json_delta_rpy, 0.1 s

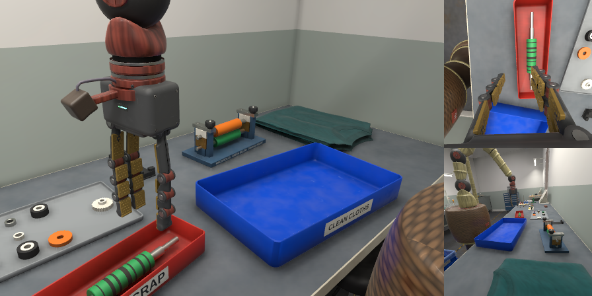R 418 290 162, 1 0 -100, 97 26 1, 55. Base. Camera 28 470 434, 72 -58 -39, -62 -79 2

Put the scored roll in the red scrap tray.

{"arm": {"position": {"x": -14.7, "y": -11.4, "z": 13.3}, "rotation": {"roll": -0.2, "pitch": -0.2, "yaw": 0.0}, "grip": 0.68}}
